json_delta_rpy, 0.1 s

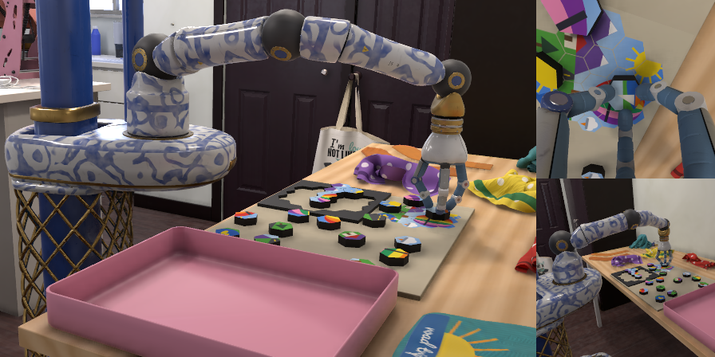R 688 -89 37, 1 1 -100, 87 -50 1, 27, tips 0 -22 145, 19 10 145, -18 10 145. Base. Camera 565 -1330 382, -18 95 -24, 98 19 3

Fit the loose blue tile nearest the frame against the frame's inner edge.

{"arm": {"position": {"x": -0.9, "y": 0.0, "z": 8.1}, "grip": 0.09, "thumb": {"thumb_x": 0.0, "thumb_y": 1.4, "thumb_z": -0.8}, "index": {"index_x": -1.2, "index_y": -0.1, "index_z": -1.1}, "middle": {"middle_x": 1.2, "middle_y": -1.1, "middle_z": -1.1}}}
